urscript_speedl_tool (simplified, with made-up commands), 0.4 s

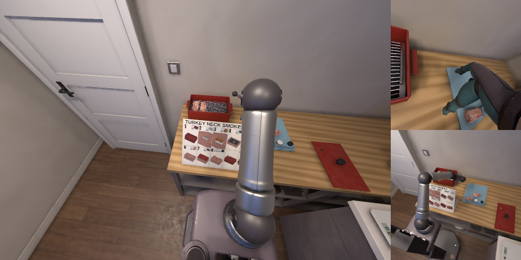R 353 652 632, 0 100 0, 72 0 70, 96, tips 15 -11 123, 23 101 126, 6 105 125, -10 40 66, -21 39 60. Base. Camera 791, 0 80 60, 100 0 0

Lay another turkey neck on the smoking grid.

speedl(in_tool([-0.204, 0.101, 0.048, 0.00, 0.01, 0.52]), a=5)
rq_move(0)
set_thumb([0.000, 0.000, 0.000])
set_index([0.000, 0.000, 0.000])
set_middle([0.000, 0.000, 0.000])
set_ring([0.000, 0.000, 0.000])
set_little([0.000, 0.000, 0.000])
set_base([0.000, 0.000, 0.000])
